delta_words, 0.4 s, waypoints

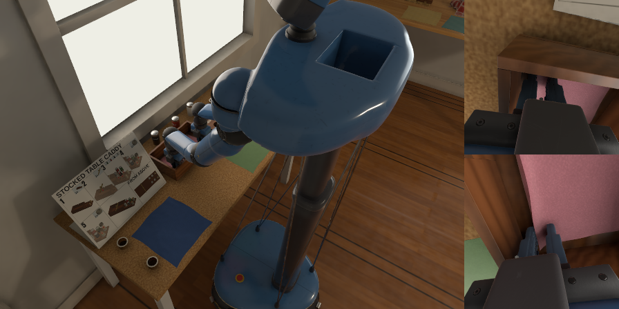R -147 1259 1235, 0 100 -1, -83 0 55, 17. L -261 1260 1063, 0 100 0, -84 0 55, 17. Base. Camera 2050, 1 74 67, 100 -1 0

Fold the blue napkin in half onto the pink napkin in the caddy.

R right 1 up 100 near 1 L right 1 up 101 near 1 tipaway 0 B500500500
